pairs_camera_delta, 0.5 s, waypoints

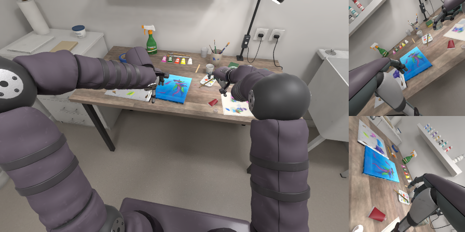R 231 -162 890, 11 32 94, -55 -77 32, 81, tips 15 -24 137, 15 109 141, 7 35 79, -9 32 70, -22 32 62. L -82 -117 791, 0 66 76, -21 74 -64, 114, tips 15 24 137, 24 -109 141, 7 -109 141, -9 -32 70, -23 -32 62. Camera 715, 0 -65 -76

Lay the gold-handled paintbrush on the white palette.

R: position x=+32 y=+60 z=-96 rotation rx=-6.4 ry=-0.1 rz=+3.0 grip=+1 thumb thumb_x=+0 thumb_y=+0 thumb_z=+0 index index_x=+0 index_y=+0 index_z=+0 middle middle_x=+0 middle_y=+0 middle_z=+0 ring ring_x=+0 ring_y=+0 ring_z=+0 little little_x=+0 little_y=+0 little_z=+0 | L: position x=+0 y=+0 z=+0 rotation rx=+0.5 ry=-0.2 rz=-0.4 thumb thumb_x=+0 thumb_y=+0 thumb_z=-1 index index_x=+0 index_y=+0 index_z=+0 middle middle_x=+0 middle_y=+0 middle_z=+0 ring ring_x=+0 ring_y=+0 ring_z=+0 little little_x=+0 little_y=+0 little_z=+0
